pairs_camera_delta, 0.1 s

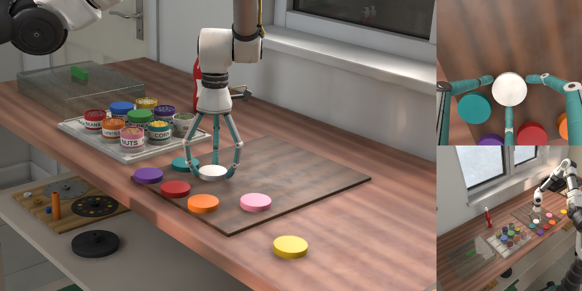R -11 55 1606, -2 93 37, -9 37 -93, 69, tips 0 -40 200, 35 21 200, -36 20 200. Base. Camera 1603, 2 -93 -37

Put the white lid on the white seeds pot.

position x=+0 y=+0 z=+0 grip=-20 thumb thumb_x=+0 thumb_y=+6 thumb_z=+0 index index_x=-5 index_y=-3 index_z=+0 middle middle_x=+5 middle_y=-3 middle_z=+0 | base forward=+0 left=+0 turn_left=+0.0
